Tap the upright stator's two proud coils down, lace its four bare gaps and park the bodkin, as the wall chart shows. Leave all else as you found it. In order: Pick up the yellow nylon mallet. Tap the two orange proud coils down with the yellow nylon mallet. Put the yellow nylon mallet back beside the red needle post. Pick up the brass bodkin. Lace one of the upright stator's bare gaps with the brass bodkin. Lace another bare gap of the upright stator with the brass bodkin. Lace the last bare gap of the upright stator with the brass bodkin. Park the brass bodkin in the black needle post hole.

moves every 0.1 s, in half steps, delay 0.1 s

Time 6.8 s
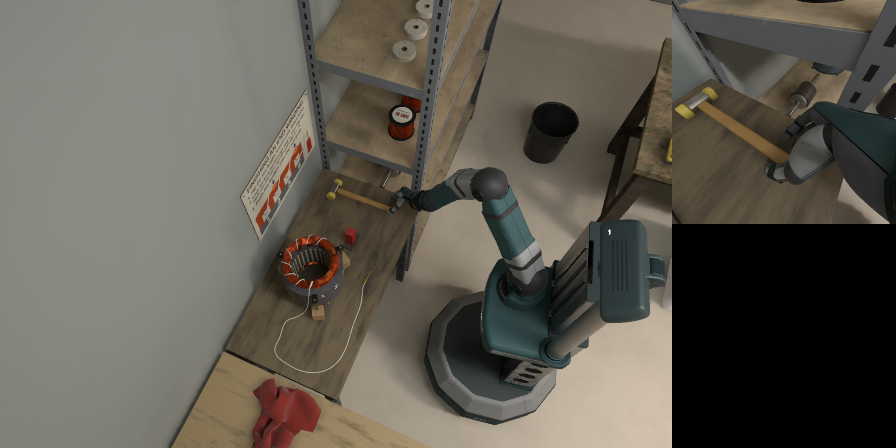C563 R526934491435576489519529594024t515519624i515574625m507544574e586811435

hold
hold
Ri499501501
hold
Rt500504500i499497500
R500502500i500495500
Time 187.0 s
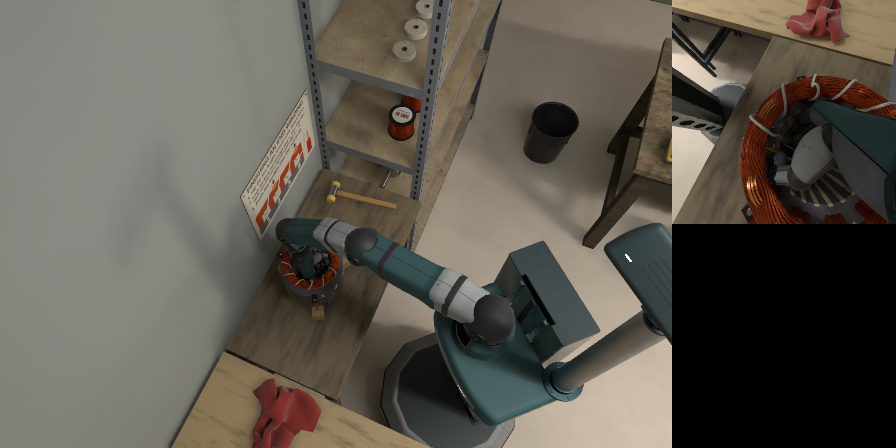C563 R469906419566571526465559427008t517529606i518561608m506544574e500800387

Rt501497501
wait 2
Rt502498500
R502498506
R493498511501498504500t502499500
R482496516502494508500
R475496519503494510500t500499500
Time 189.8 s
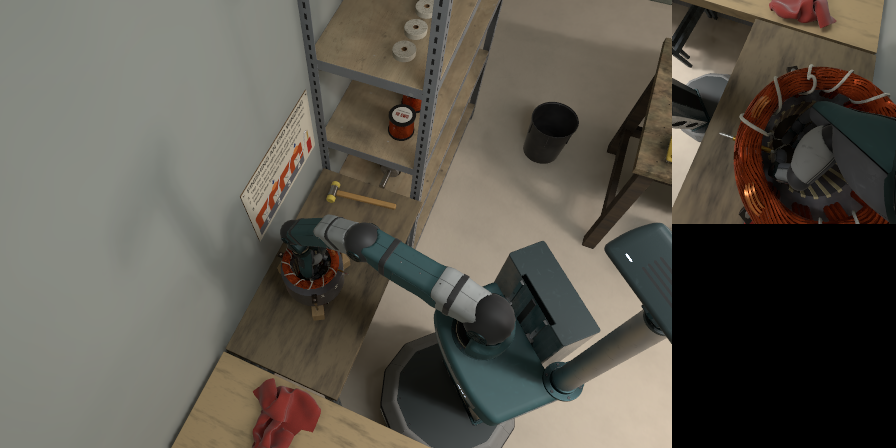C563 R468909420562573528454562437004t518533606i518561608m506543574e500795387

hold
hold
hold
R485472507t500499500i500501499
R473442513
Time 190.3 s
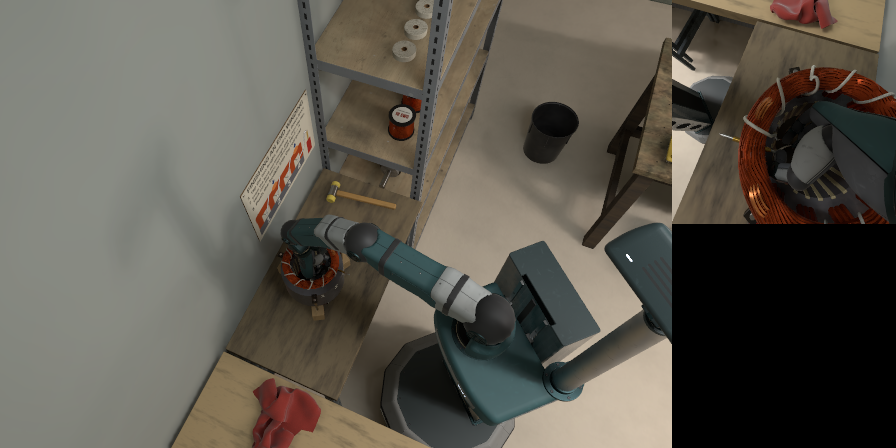C563 R468909420563573527455563437004t518533606i518561608m506543574e500795387

R475420512502506499500
R487414506504516499500
R499414503512540498500
R504420501521566500500
R508438498523580499500
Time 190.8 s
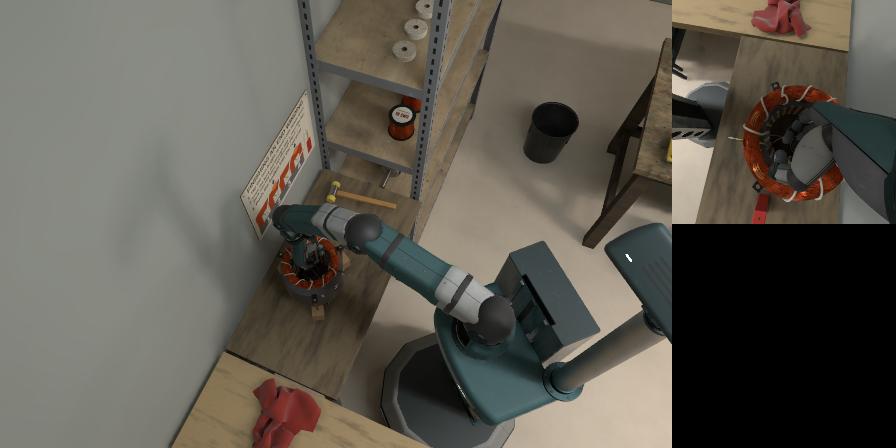C563 R464888421568571518444566450006t518532606i518562607m506543574e501782387

R506454494523582501500
R505468488522586503500
R505472484521588506500
R508478480520590508500
R513482483518592511500
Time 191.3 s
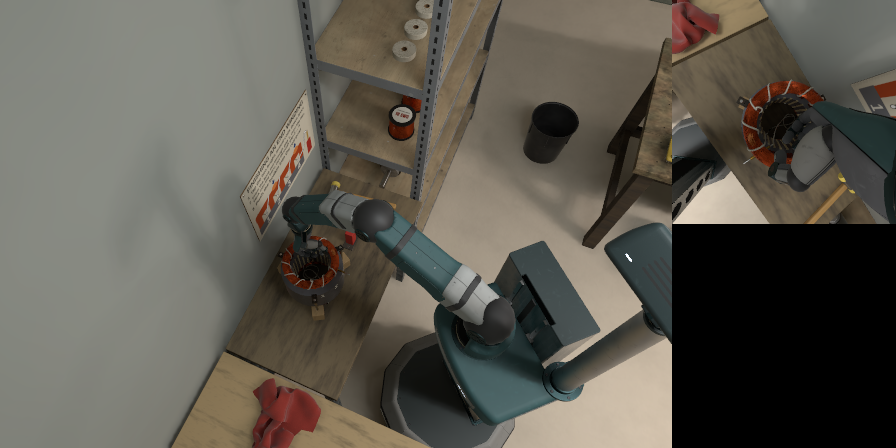C563 R466878417565573480428568516006t518532606i518562607m506543574e506764386

R521490487517592513500
R533496491514592517500
R552504492513592519500
R572510489512594523500
R586520485511594526500
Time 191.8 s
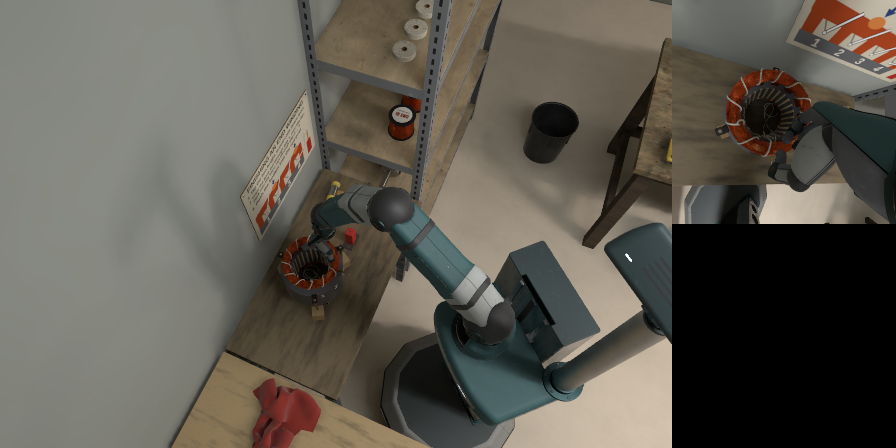C563 R473877413523584452459553574006t518532606i518562607m506543574e515748384

R591526483509592529500
R582534486505588528500
R566538489501580523500
R542548495495568518500
R521560500492558515500
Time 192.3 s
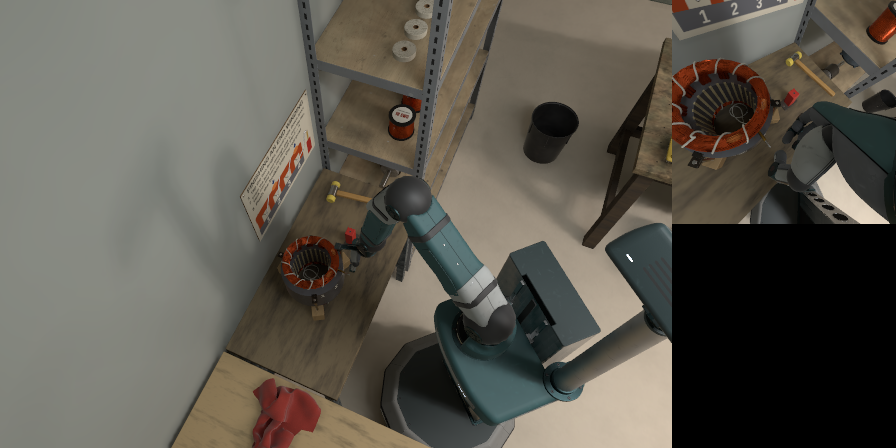C563 R490885410466585460513546588006t518532606i518562607m506543574e524742386

R505578503491550511500
R497584505492542509500
R497558503496526506500
R501522502499510503500
hold
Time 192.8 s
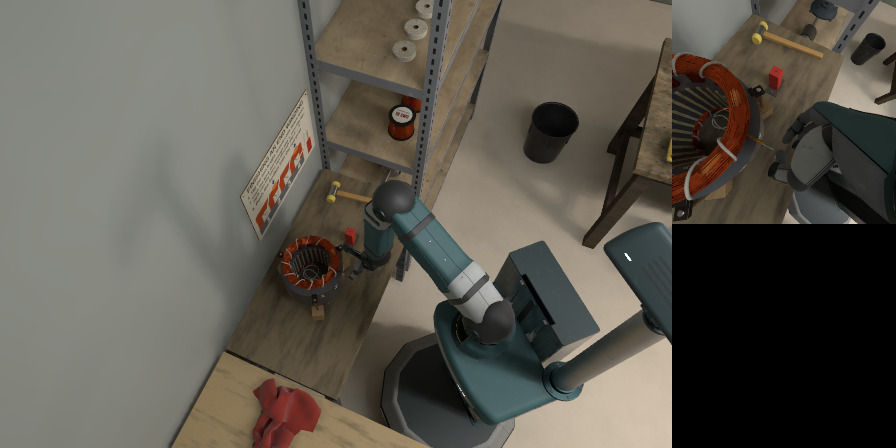C563 R490901410447579470538554575006t518532606i518562607m506543574e517757394

hold
hold
hold
R491504505
R480508511
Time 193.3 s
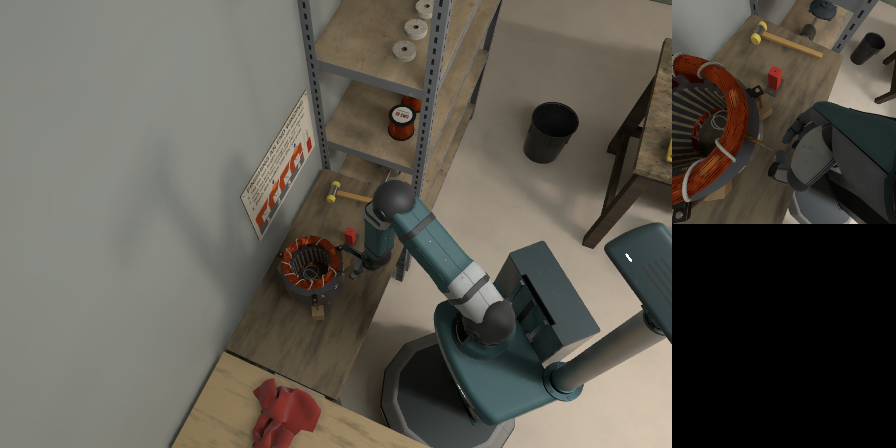C563 R490901411447579470538554575006t518532606i518562607m506543574e517758394

R476514510
R479516507500500500500
R483518499
R487518494500500500500
R492512494
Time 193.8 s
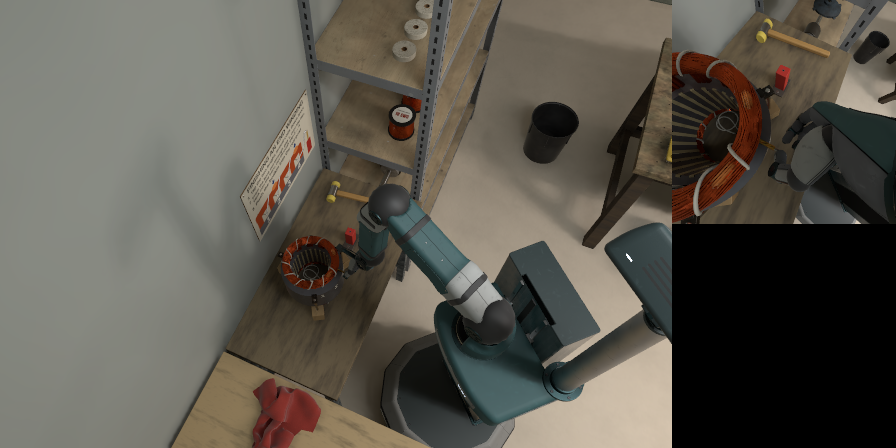C563 R485905412447579470538554575006t518532606i518562607m506543574e515761394

hold
hold
hold
Rt500505500i500496500
R500500500500500500500
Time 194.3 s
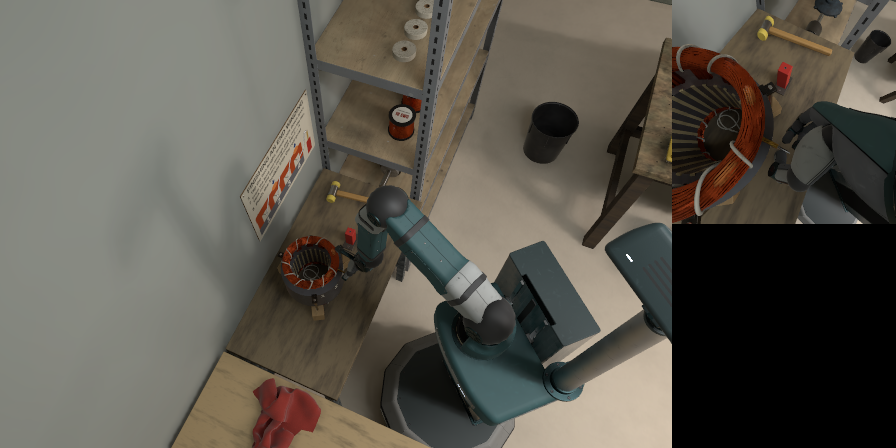C563 R484906412447579469538554575006t518532606i518562607m506543574e514763394

Ri500496500
Ri501496500
Ri501496500
Rt500496500i501495500
Ri500495500
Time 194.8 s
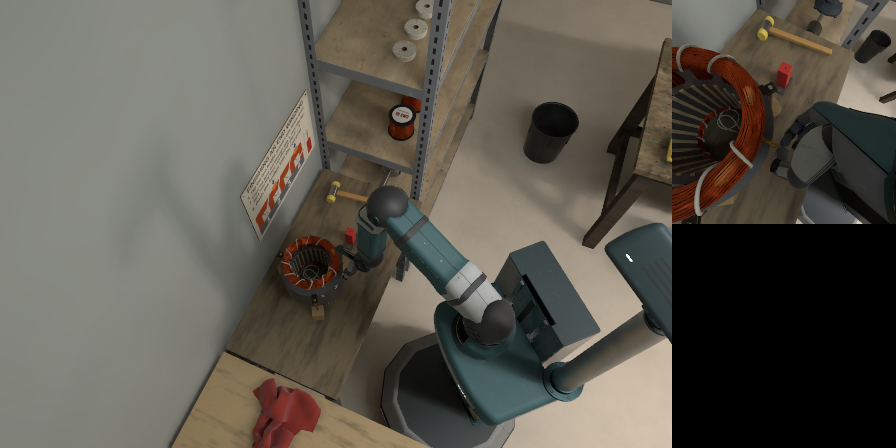C563 R484906412447579469538554575000t518537606i519556608m506543574e514763394

Rt500498500i499500500
Rt500503499i500500499m500500499
Rt500504500i500498500m500501500
Rt500504500
Rt500504501m500500501
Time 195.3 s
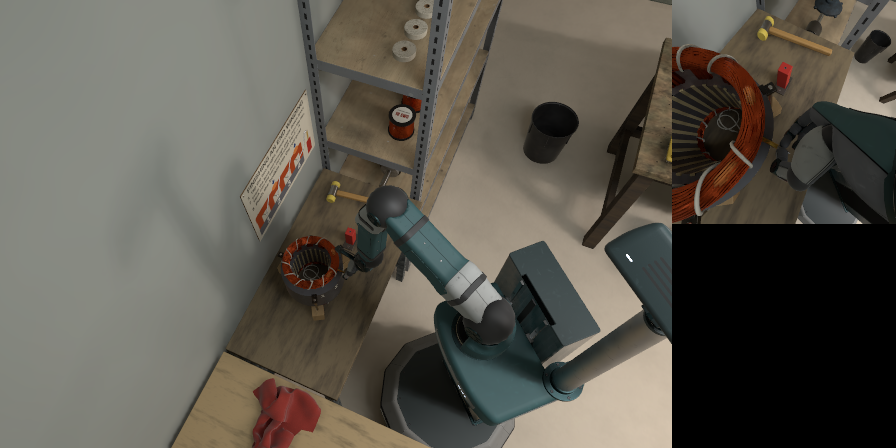C563 R484906412447579469538554575000t518536606i519553608m506543573e514763394

Rt500504501
Rt500499500
Rt500501498i501496497m500500499
Rt500503497i501494496m500500497
hold
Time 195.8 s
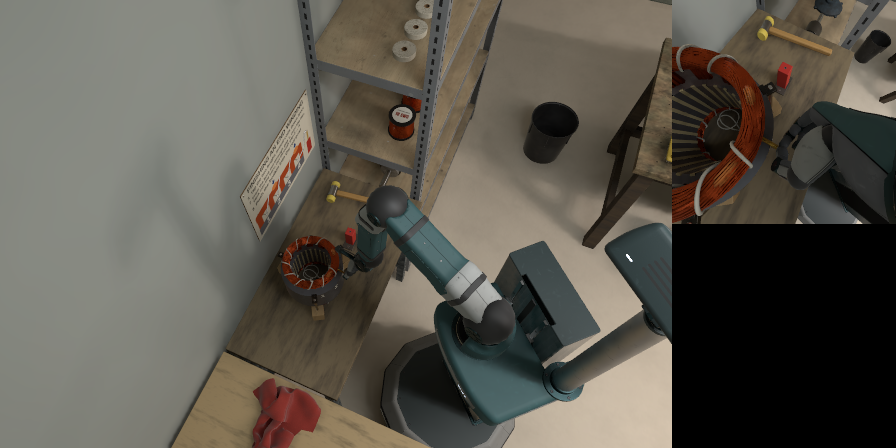C563 R484906412447579469538554575000t518537606i519552608m506543574e514763394

Rt500505498m500500497
R513498494m500500497
R529496484m500500497
R541496478m500500497
R545498477502500499500
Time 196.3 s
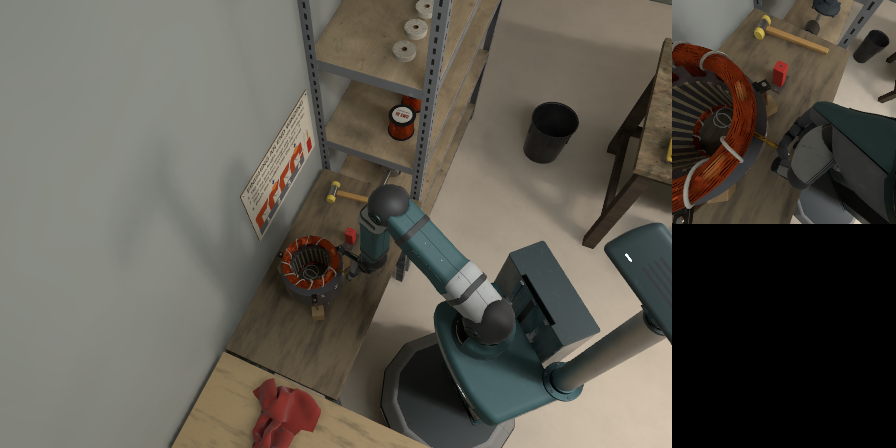C563 R488906410447579470538554575000t518538606i519551608m507543569e515762394

R545498477m500500497
R545498477
R543494478499500498500m500500497
R539488479
R529474484
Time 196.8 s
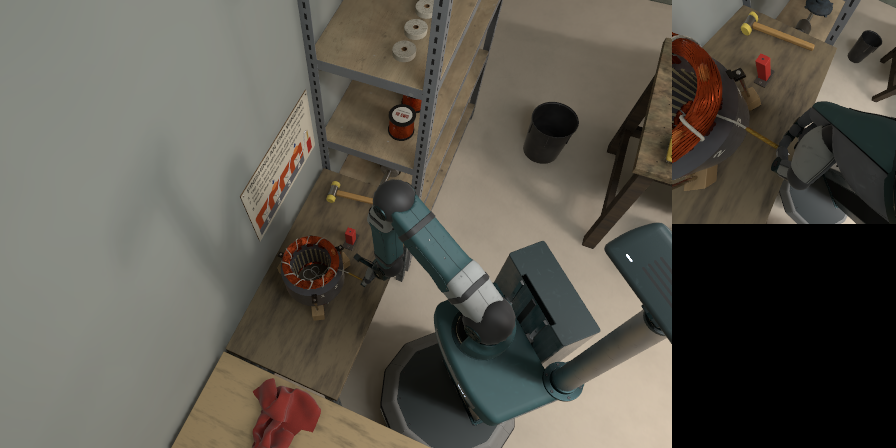C563 R500905404448580470538553576000t518538606i519551608m507544565e518761396

R518460490500500500500m500501498
R509464495
R503482497500500500500
hold
hold
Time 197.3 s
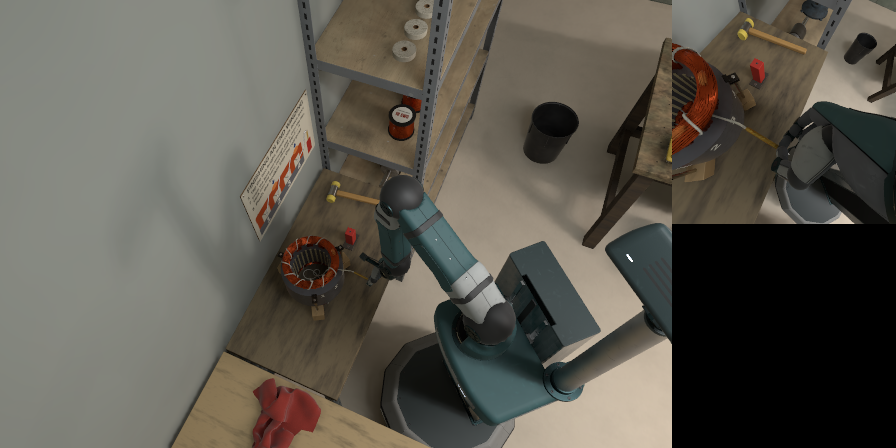C563 R503898402448580471539553576000t518538606i519551608m507545563e521754394

hold
hold
hold
R493440504498482492500
R488378508497462484500
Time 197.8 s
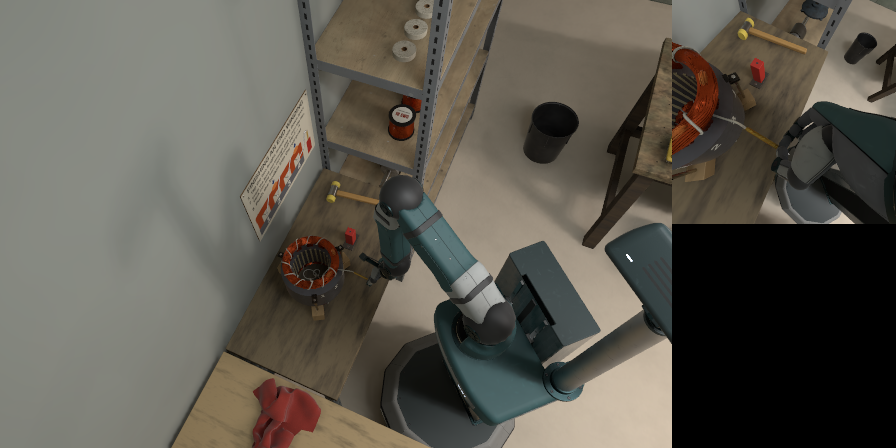C563 R503898402448580470538553576000t518538606i519551608m507545563e521754394

R482348510499448484500
R480356509501444485500
R468366512504438486500
R460376513509432489500
R450382514514424491500
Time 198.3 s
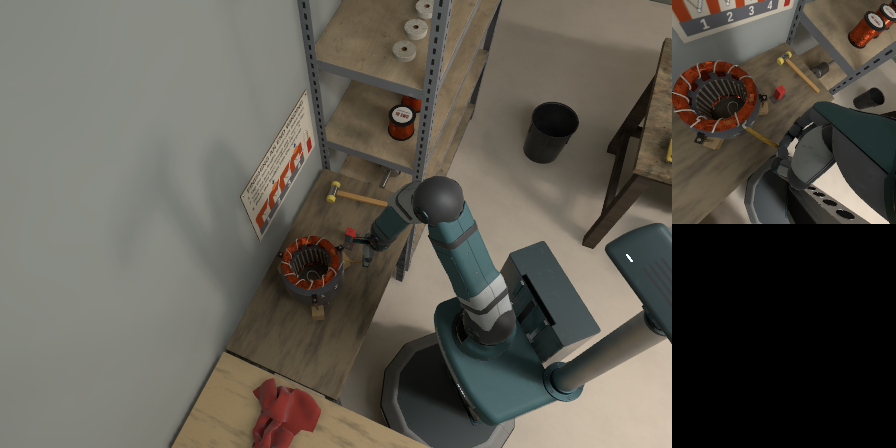C563 R499862405478586454505548588000t518538606i519551608m507545563e536726375

R440386515518418492500
R430392517521414493500
R423398516525412494500
R420400518530410495500
R421400515532412496500
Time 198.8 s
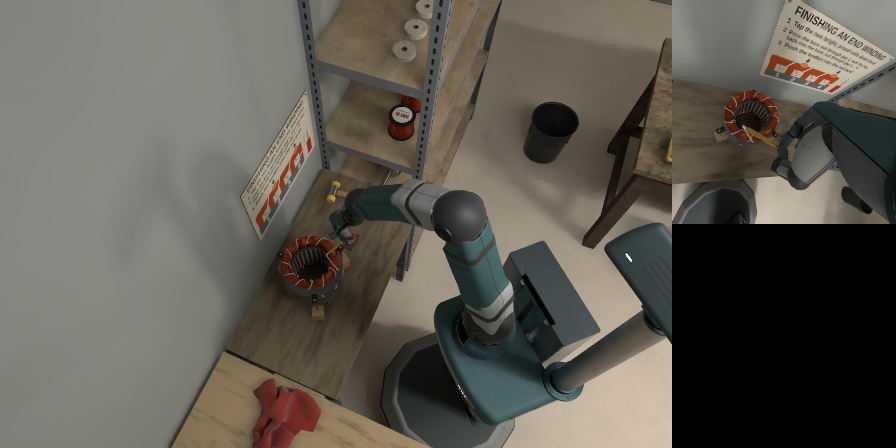C563 R484835410514594470444533576000t518538606i519551608m507545563e544717361

R421400515534414495500
R425400514537418496500
R428398513539422498500
R434394511539428498500
R442388510540436500500
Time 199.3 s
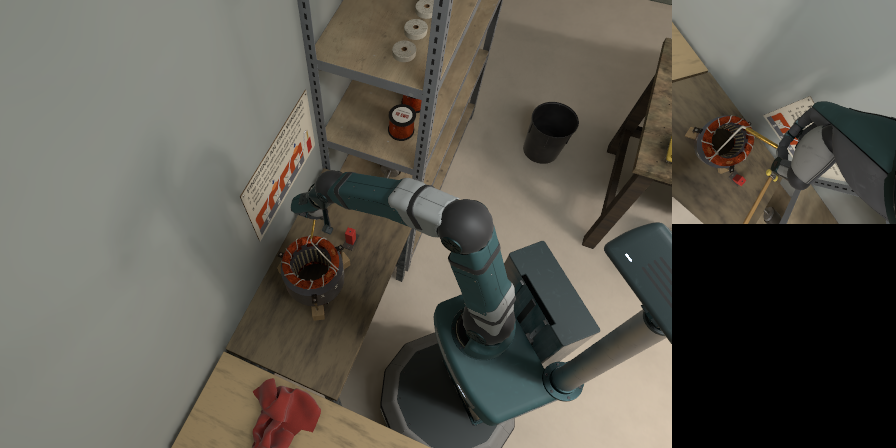C563 R466808416523596518405518525000t518538606i519551608m507545563e545715355

R449384510540442500500
R453378511543446503500
R457374510546450504500
R459370509546456506500
R461368510549460507500
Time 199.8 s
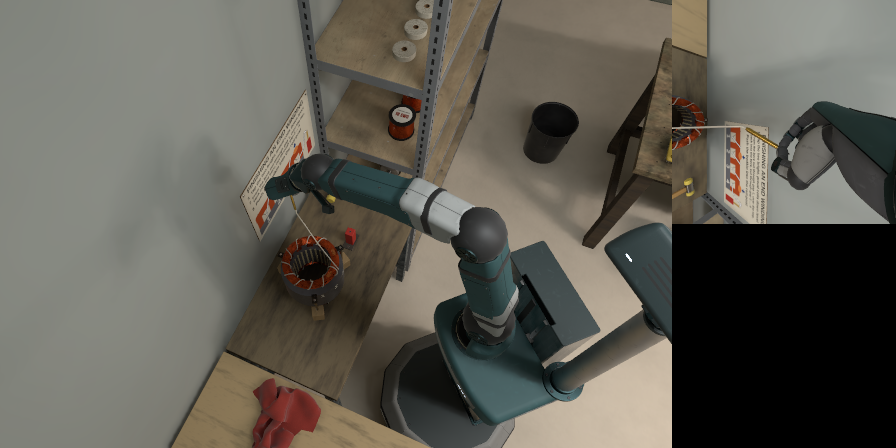C563 R452777420503580559403516483000t518538606i519551608m507545563e550713349

R464366512550464511500
R464364512552468512500
R466362511553472514500
R468364511551478515500
R472394511533486510500
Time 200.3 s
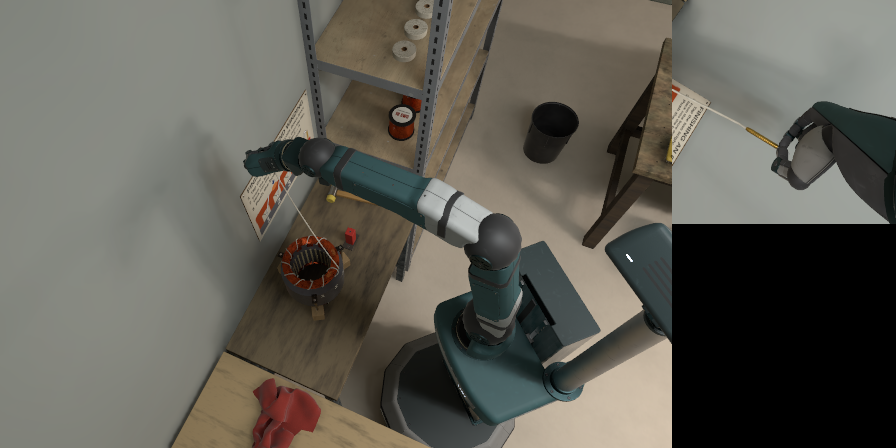C563 R442740424475546585409519463000t518538606i519551608m507545563e555711345

R478428509
R485466507
hold
hold
hold
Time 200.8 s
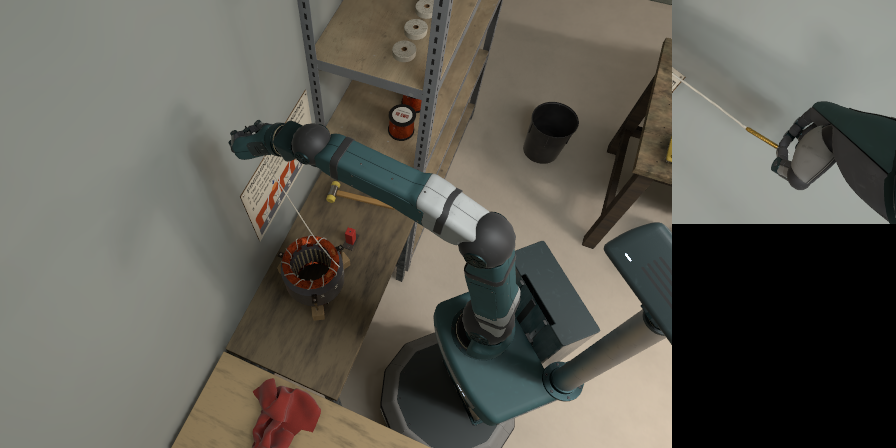C563 R438727426470536588410520461000t518538606i519551608m507545563e553712346

hold
hold
R498502501
hold
hold
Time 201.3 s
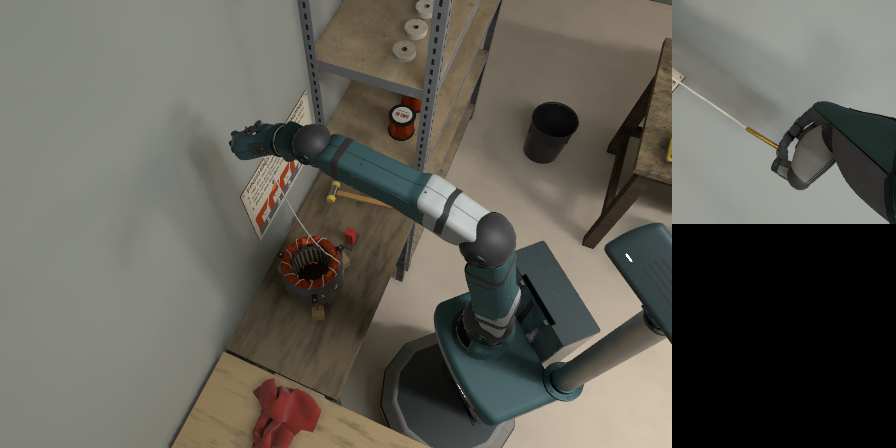C563 R438727426470536588410520461000t518538606i519551608m507545563e553712346

hold
hold
hold
hold
hold
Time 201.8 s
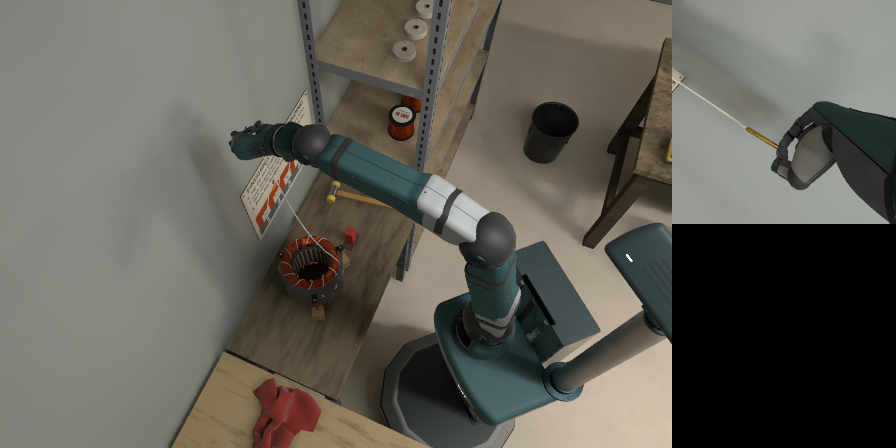C563 R438727426470536588410520461000t518538606i519551608m507545563e553712346

hold
hold
hold
R504560499500498494500
R508620499502496487500
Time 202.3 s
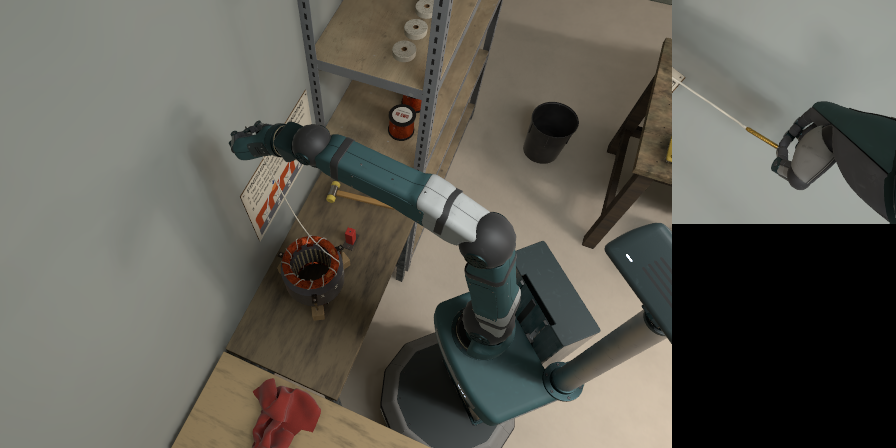C563 R438727426470536588410520461000t518538606i519551608m507545563e553712346

R513650500503496482500
R513652500503496482500
R514652498501496483500
R514652498500494481500
R512648498500494481500
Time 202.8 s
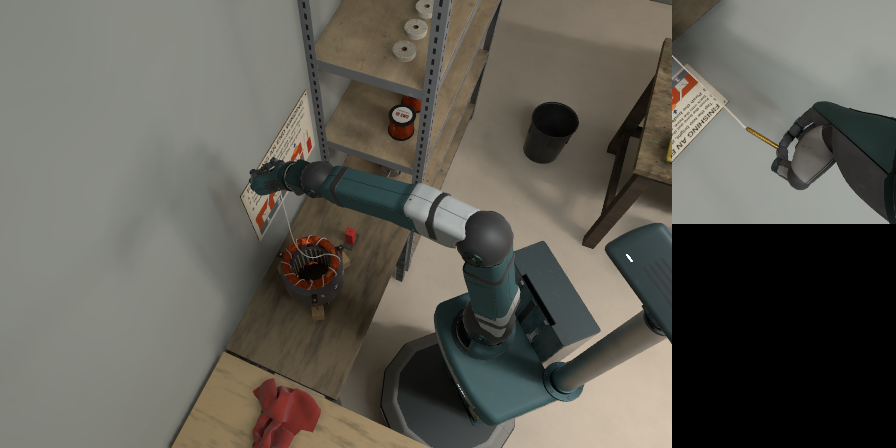C563 R441766425472539588416533458000t518538606i519551608m507545563e552712347

R513648500500494481500
R515648499498494482500
R514648498498494480500
R516648497497494478500
R518648498497492478500
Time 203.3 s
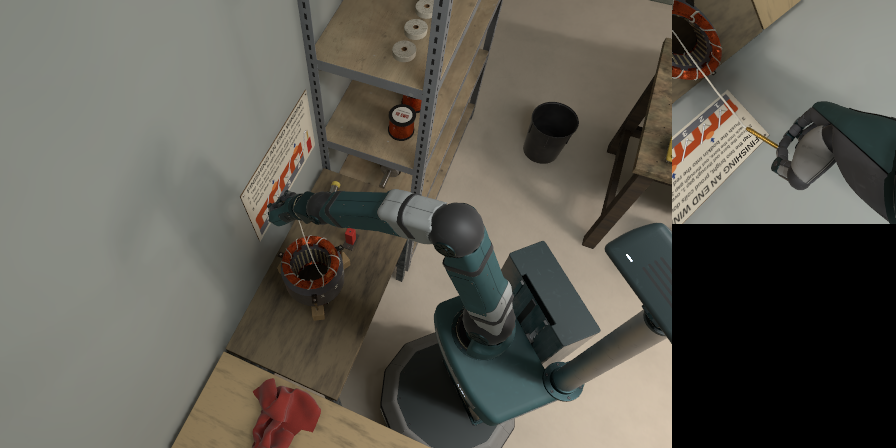C563 R444805425474544586425547454000t518538606i519551608m507545563e541716354

R520648498497492478500
R520648498496492476500
R516648497494492477500
R511646496495492478500t501505497i501495497
R506646498494494483500
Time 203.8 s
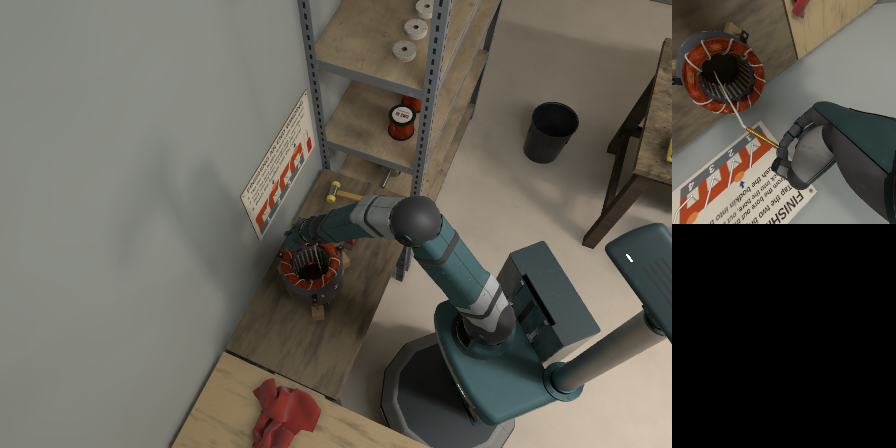C563 R449843425478551583439560447000t518538606i519551608m507545563e525728365

R504648499495494485500
R499650498495494485500
R499638498496496487500
R499590496498498492500
hold
